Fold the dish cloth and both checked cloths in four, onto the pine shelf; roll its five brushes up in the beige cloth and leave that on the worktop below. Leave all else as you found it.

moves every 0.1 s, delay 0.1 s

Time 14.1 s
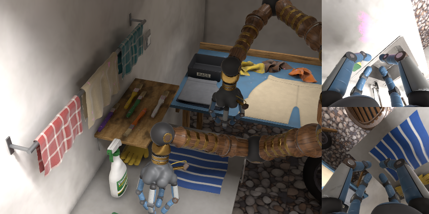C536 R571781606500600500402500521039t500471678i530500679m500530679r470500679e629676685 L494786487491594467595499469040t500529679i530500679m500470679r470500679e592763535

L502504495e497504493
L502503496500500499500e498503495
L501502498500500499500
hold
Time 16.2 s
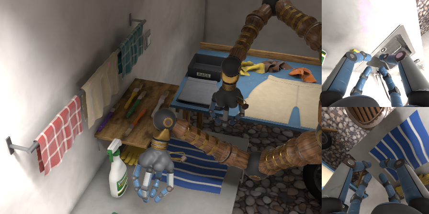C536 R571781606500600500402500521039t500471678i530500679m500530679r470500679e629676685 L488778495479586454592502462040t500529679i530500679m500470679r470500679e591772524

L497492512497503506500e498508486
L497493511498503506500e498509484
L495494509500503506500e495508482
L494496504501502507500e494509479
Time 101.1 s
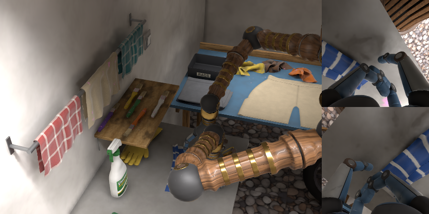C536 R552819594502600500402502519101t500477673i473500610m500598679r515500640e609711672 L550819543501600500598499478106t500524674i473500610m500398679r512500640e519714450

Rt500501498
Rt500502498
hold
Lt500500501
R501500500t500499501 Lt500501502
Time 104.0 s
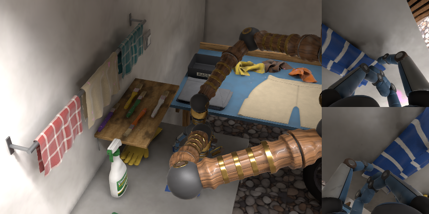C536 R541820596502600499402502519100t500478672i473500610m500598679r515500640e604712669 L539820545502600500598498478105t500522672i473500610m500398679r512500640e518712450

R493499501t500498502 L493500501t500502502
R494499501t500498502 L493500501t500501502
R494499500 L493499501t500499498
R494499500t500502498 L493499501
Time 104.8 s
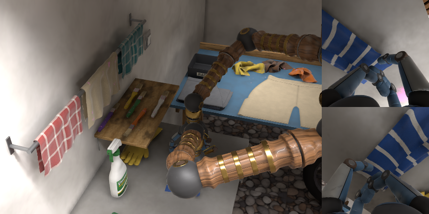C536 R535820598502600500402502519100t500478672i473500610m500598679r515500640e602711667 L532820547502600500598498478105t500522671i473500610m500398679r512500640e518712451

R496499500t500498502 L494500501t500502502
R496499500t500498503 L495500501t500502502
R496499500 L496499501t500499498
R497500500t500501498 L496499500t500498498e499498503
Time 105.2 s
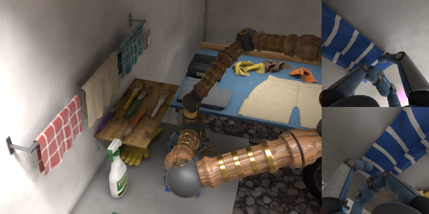C536 R532820598502600500402502519102t500476674i473500610m500598679r515500640e600711666 L529820548502600500598498478107t500524674i473500610m500398679r512500640e518712451

R498500500 L495499500e499498503
R498499500 L496499500e499498503
R498499500 L497499500t500501501e500501502
Rt500500501 Lt500502502e500501502
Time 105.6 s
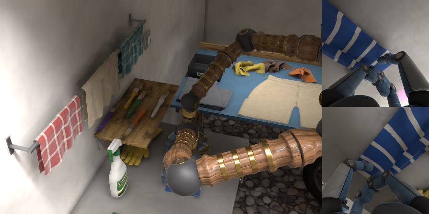C536 R531820598502600500402502519100t500478672i473500610m500598679r515500640e600711666 L527820548502600499598498478104t500522672i473500610m500398679r512500640e518711452

Rt500499502 Lt500502502
R501499499t500498502
Lt500498498
Rt500501498
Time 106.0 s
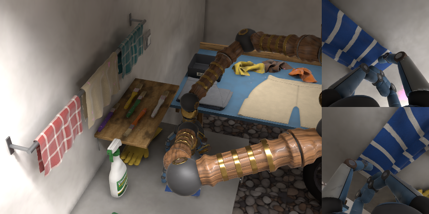C536 R530820598502600500402502519102t500476674i473500610m500598679r515500640e600712666 L526820548502600500598498478107t500524674i473500610m500398679r512500640e518711452

Rt500502498
hold
R503497500500499500500 L502497498500499500500t500501501
R506494501500498501500t500499501 L503494497500497501500t500502502
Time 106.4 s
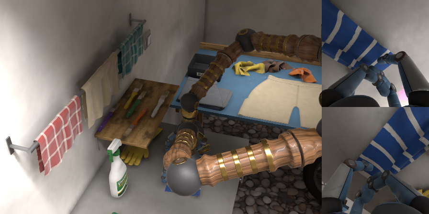C536 R530820598502600500402502519100t500478672i473500610m500598679r515500640e600712666 L526820548502600500598498478104t500521671i473500610m500398679r512500640e518711452

R508492501500498501500t500499502e502492504 L504492496500496501500t500502502
R508492501500498501500t500498502e501492503 L504492495500496501500t500502502
R507492501500497500500e502495503 L504493495500496501500t500499498
R507492502500498500500t500501498 L504493496500497500500
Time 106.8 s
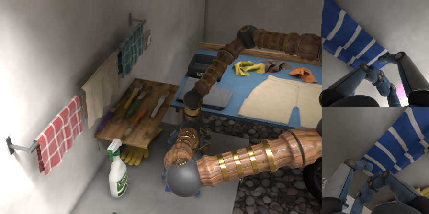C536 R533817599500600500401500515102t500477674i473500610m500598679r515500640e601708668 L527817546500600500599500484107t500524674i473500610m500398679r512500640e518710450

Rt500502498 L503495497500498500500t500498498
R502498500500499500500
Lt500500501
Rt500499501 Lt500501501
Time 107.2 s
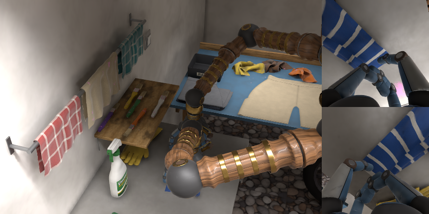C536 R535816600500600499401500513100t500478672i473500610m500598679r515500640e603707669 L528816545500600500599500486105t500522672i473500610m500398679r512500640e518709448

Rt500498502 Lt500502502
Rt500498502 Lt500502502
L501499500t500499499
Rt500501498
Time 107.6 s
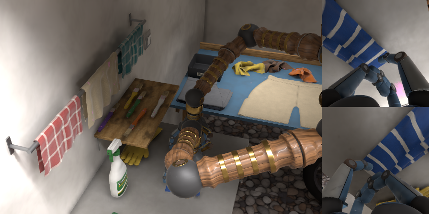C536 R535816600500600499401500513102t500476674i473500610m500598679r515500640e603707669 L528816545500600500599500486107t500524674i473500610m500398679r512500640e518709448

Rt500502498 L501499500
hold
Lt500501501
Rt500499501
Rt500498502 Lt500507502m500511502
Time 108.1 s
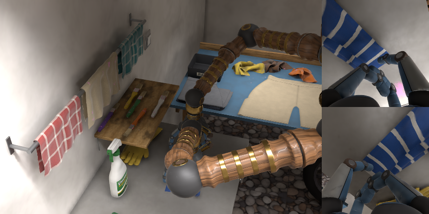C536 R535816600500600499401500513100t500478672i473500610m500598679r515500640e603707669 L528816546500600500599500486105t500522672i473500610m500398679r512500640e518709449

Rt500498502 Lm500515503
Lt500503499m500515503
Rt500502498 Lt500499498m500515502
Lm500515501
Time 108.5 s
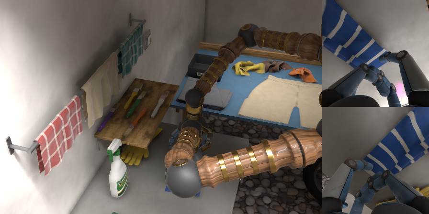C536 R535816600500600499401500513102t500476674i473500610m500598679r515500640e603707669 L528816546500600500599500486096t500528673i473500610m500412682r512500640e518709449

Lm500515501
Lt500501500m500515500
Rt500499501 Lt500501501m500515499
Rt500498502 Lt500502502m500514499
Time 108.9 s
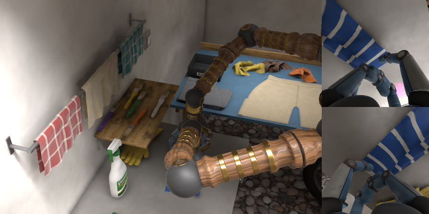C536 R535816600500600499401500513100t500479672i473500610m500598679r515500640e603707669 L528816546500600500599500486078t500527672i473500610m500430682r512500640e518709449

Rt500497502 Lm500512499
Lt500499498m500510500
Rt500501498 Lt500498497m500510500
Rt500503498 Lt500498498m500510500
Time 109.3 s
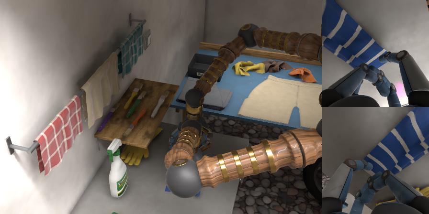C536 R535816600500600499401500513102t500476674i473500610m500598679r515500640e603707669 L528816546500600500599500486064t500527672i473500610m500444681r512500640e518709449

Rt500497499m500486502 Lm500510499
Rt500496500m500485502 Lt500501501m500510499
Rt500495501m500485502 Lt500501501m500510498
Rm500485501 Lt500502502m500510499
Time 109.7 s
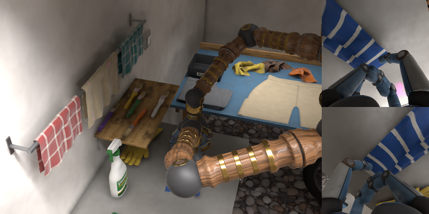C536 R535816600500600499401500513092t500474672i473500610m500586680r515500640e603707669 L528816546500600500599500486052t500526672i473500610m500455681r512500640e518709449

Rt500498502m500485501 Lt500501501m500509499
Rt500499501m500486500 Lt500500498m500508499
Rt500501498m500487500 Lt500501499
Rm500488500
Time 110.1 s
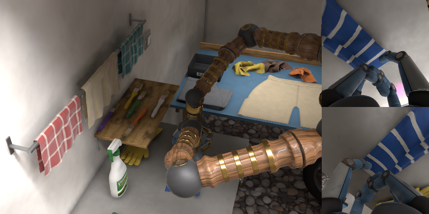C536 R535816600500600499401500513078t500472674i473500610m500570681r515500640e603707669 L528816546500600500599500486042t500527672i473500610m500466679r512500640e518709449

Rt500502498m500490500 Lt500500498
Rm500490500 Lt500500498
Rt500500501m500490500 Lt500499498
Rt500499501m500491500 Lt500498498
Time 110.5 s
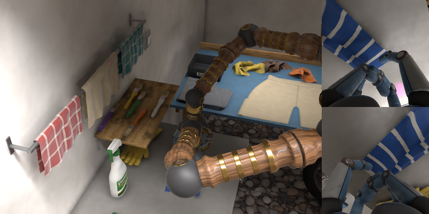C536 R535816600500600499401500513064t500474672i473500610m500558681r515500640e603707669 L528816546500600500599500486041t500528670i473500610m500467679r512500640e518709449

Rt500498502m500491500 Lt500498498
Rm500490499 Lt500498498
Rt500501498m500490499 L501500499t500498498
R502500499m500490499 L502501499t500498498
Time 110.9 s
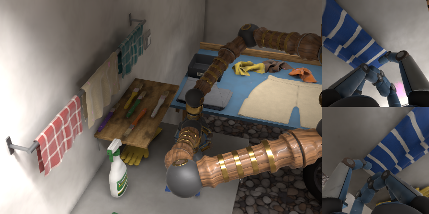C536 R535816600500600499401500513055t500472673i473500610m500546681r515500640e603707669 L528816546500600500599500486039t500526668i473500610m500467679r512500640e518709449

R503501500m500490499 L502501498t500498498
R503501500m500490498 L502501498t500498497
R503501500t500500501 L502502498
R503502500t500499502m500496499 L502502498
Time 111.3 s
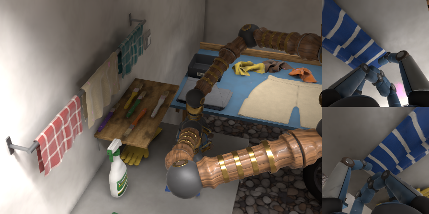C536 R535816600500600499401500513041t500474671i473500610m500535679r515500640e603708669 L529817545500600500599500486036t500523665i473500610m500467679r512500640e518710448

R503502500t500500501 L502502498
R503502500t500500498 L503502498
R504502500t500498499 L503502498t500500501
R504502500t500498499 L502502498
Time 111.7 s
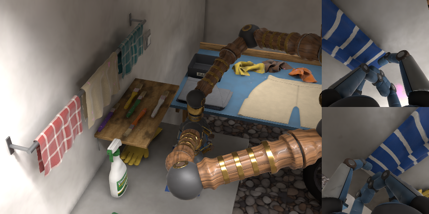C536 R536818600500600499401500513039t500473672i473500610m500533679r515500640e604708670 L529818545500600500599500486036t500523664i473500610m500467679r512500640e518710448

R503502500t500500499 L502502498
R503502499t500501498 L502502498t500500501
R503501499 L502501498t500501501
R503501500t500501498 L502501498t500501502
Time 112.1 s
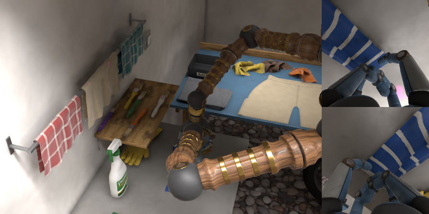C536 R537819600500600499401500513040t500473670i473500610m500532679r515500640e605709670 L530819544500600500599500486036t500523665i473500610m500467679r512500640e518711448

R503501500t500502498 L502501498
Rt500502498 L502501498t500501502
Rt500502498 L502500499t500501502
Rt500502498 Lt500501502
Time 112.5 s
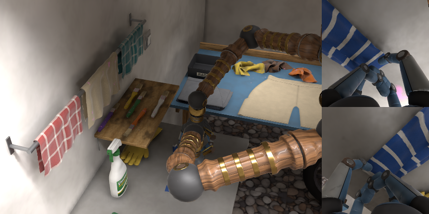C536 R538819601500600499401500513038t500474668i473500610m500532679r515500640e605709670 L530819544500600500599500486037t500524667i473500610m500467679r512500640e519712447

Rt500502498 Lt500501502
Rt500502498 Lt500502502
Lt500501501
Lt500500498
Lt500500498
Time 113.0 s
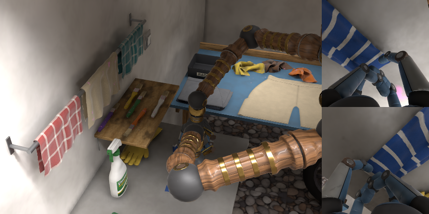C536 R538819600500600499401500513036t500477665i473500610m500532679r515500640e605709670 L530819544500600500599500486039t500526670i473500610m500467679r512500640e519712447

hold
Lt500500498
Rt500499501 Lt500499498
Lt500509501
Rt500499501 Lt500509501
Rt500500501 Lt500509500
Rt500500501 Lt500509500
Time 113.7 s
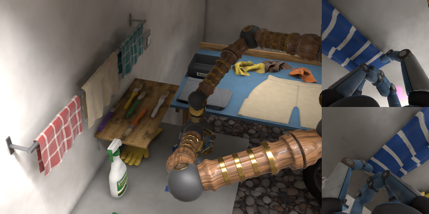C536 R538819600500600499401500513036t500477665i473500610m500532679r515500640e605709670 L530819544500600500599500486045t500532668i473500610m500467679r512500640e519712447

Rt500499502 Lt500509500
Rt500499502 Lt500509500
Rt500499502 Lt500507499
Rt500499502
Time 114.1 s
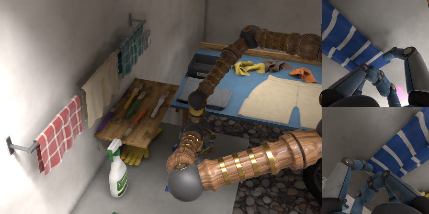C536 R538819600500600499401500513037t500476668i473500610m500532679r515500640e605709670 L530819544500600500599500486057t500543668i473500610m500467679r512500640e519712447

Rt500499502 Lt500501498
Rt500498503 Lt500499498
Rt500499501 Lt500498498
Rt500500498
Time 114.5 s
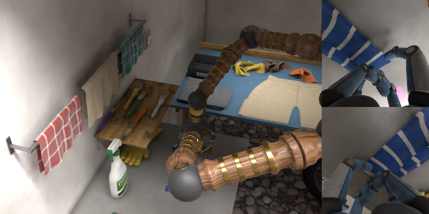C536 R538819600500600499401500513039t500474671i473500610m500532679r515500640e605709670 L530819544500600500599500486058t500545666i473500610m500467679r512500640e519712447

Rt500499499
Rt500491501
Rt500491501
Rt500491501
Rt500491500 Lt500501501
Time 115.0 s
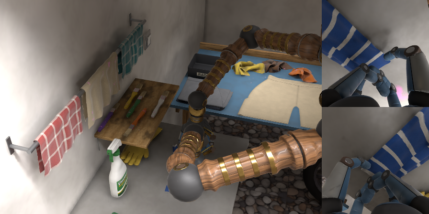C536 R538819600500600499401500513045t500468671i473500610m500532679r515500640e605709670 L530819544500600500599500486057t500544665i473500610m500467679r512500640e519712447

Rt500491500
Rt500491500 Lt500501501
Rt500491499 Lt500501501
Rt500493499 Lt500501501
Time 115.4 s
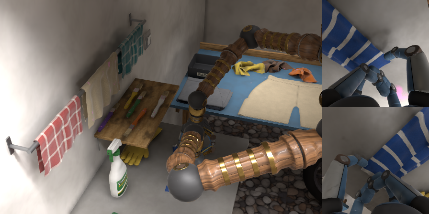C536 R538819600500600499401500513057t500456671i473500610m500532679r515500640e605709670 L530819544500600500599500486058t500545666i473500610m500467679r512500640e519712447

Lt500501502
Rt500499498
Rt500501498 Lt500501502
Rt500502498 Lt500501502
Rt500503498 Lt500501502
Rt500503498 Lt500502502
Lt500502502
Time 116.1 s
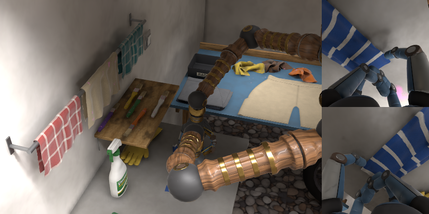C536 R538819600500600499401500513060t500453667i473500610m500532679r515500640e605709670 L530819544500600500599500486060t500547670i473500610m500467679r512500640e519712447

Rt500502498 Lt500502502
Rt500502498 Lt500502502
Lt500503503
Lt500503503
Lt500503503
Lt500503502
hold
Rt500499501
hold
Rt500499501
Rt500499501
Rt500499501
Rt500499502
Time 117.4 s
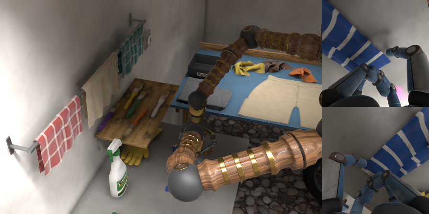C536 R538819600500600499401500513058t500455665i473500610m500532679r515500640e605709670 L530819544500600500599500486068t500554676i473500610m500467679r512500640e519712447

hold
Rt500499502
Rt500499502
Rt500499502
Rt500499502
Rt500498502
Rt500498502
Rt500498502
Rt500498502
Rt500497503
Rt500497503
Rt500496503
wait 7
Lt500487501
hold
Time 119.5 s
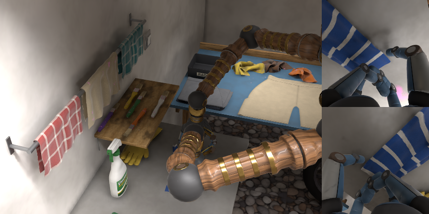C536 R538819600500600499401500513067t500446676i473500610m500532679r515500640e605709670 L530819544500600500599500486067t500554676i473500610m500467679r512500640e519712447

Lt500487500
Lt500488499
Lt500491499
Lt500493499
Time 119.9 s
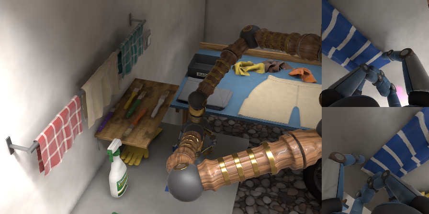C536 R538819600500600499401500513067t500446676i473500610m500532679r515500640e605709670 L530819544500600500599500486050t500537676i473500610m500467679r512500640e519712447

hold
hold
hold
Rt500512501
hold
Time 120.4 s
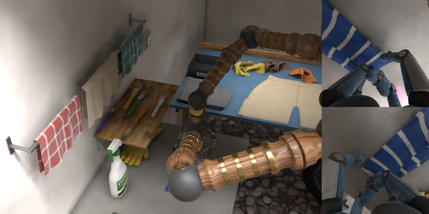C536 R538819600500600499401500513067t500446676i473500610m500532679r515500640e605709670 L530819544500600500599500486046t500533676i473500610m500467679r512500640e519712447

Rt500513501
Rt500513499
hold
hold
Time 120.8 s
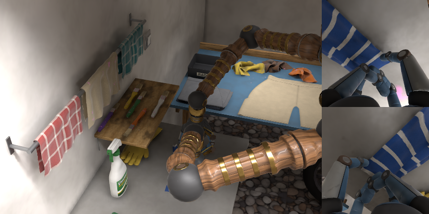C536 R538819600500600499401500513050t500463677i473500610m500532679r515500640e605709670 L530819544500600500599500486046t500533676i473500610m500467679r512500640e519712447

hold
hold
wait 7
R501501499501500502500 L500501499501500501500
R501503499501500504500 L500503499501500502500
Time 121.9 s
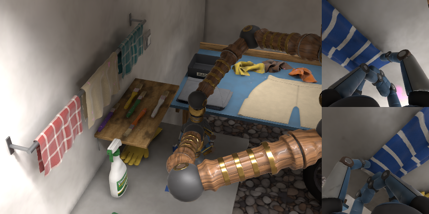C536 R538819601500600500401500513046t500467676i473500610m500532679r515500640e605709670 L530820544500600500599500486046t500533676i473500610m500467679r512500640e519712447

R501504499501500504500 L500503499500500502500
R501503500500500504500 L501502500500500502500
R501501500500500503500
R501500500 L501500500
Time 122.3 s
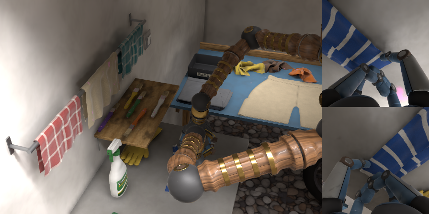C536 R538821601494600500401494513046t500467676i473500610m500532679r515500640e607711671 L530821544497600500599503486046t500533676i473500610m500467679r512500640e519713447

hold
hold
hold
R501500499 L501501499
R501501499
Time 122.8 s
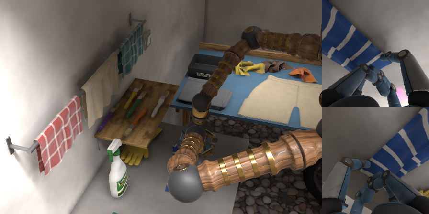C536 R538821601494600501401494513046t500467676i473500610m500532679r515500640e607711671 L530821544497600500599503486046t500533676i473500610m500467679r512500640e519713447

L500501499
R501500500 L500501499
R500501500 L501502499
L501502499
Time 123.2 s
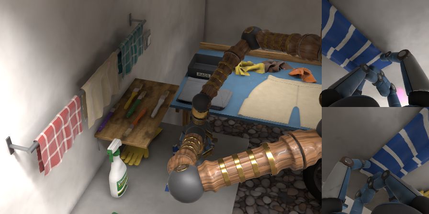C536 R538822601494600501401494513046t500467676i473500610m500532679r515500640e607711671 L530822544497600500599503486045t500533676i473500610m500468679r512500640e519713447

R501501499
hold
L501502499500500500500
R501502499
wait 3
Lt500495504m500506500
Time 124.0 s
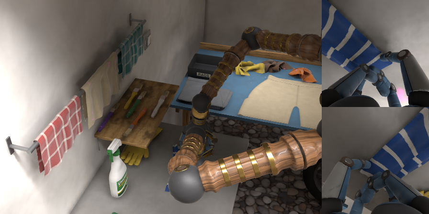C536 R538822601494600501401494513044t500468675i473500610m500532679r515500640e607712671 L530822544496600501599504486044t500532676i473500610m500468678r512500640e519713447

hold
Lt500495504m500506500
L500503499t500495503m500506500
Rt500499500 Lt500493502m500506500
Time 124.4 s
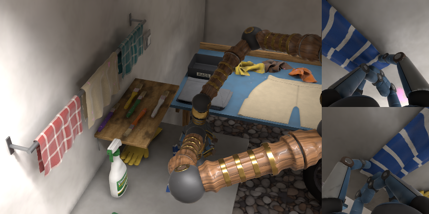C536 R538822601494600501401494513044t500468675i473500610m500532679r515500640e607712671 L530822544497600501599503486032t500525678i473500610m500473678r512500640e519713447

Lt500491500m500506500
Lt500488498m500506500
R501501499 Lt500486495m500506499
Lm500506499
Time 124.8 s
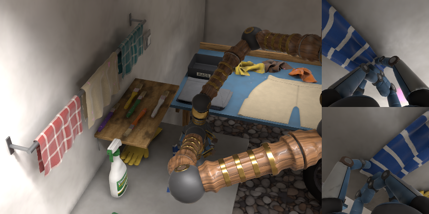C536 R538822601494600501401494513044t500468675i473500610m500532678r515500640e607712671 L530822544497600501599503486009t500510677i473500610m500482678r512500640e519714447

Lm500506499
Lm500506499
Lm500506499
Lm500506499
Rt500509500m500494500 Lm500506499
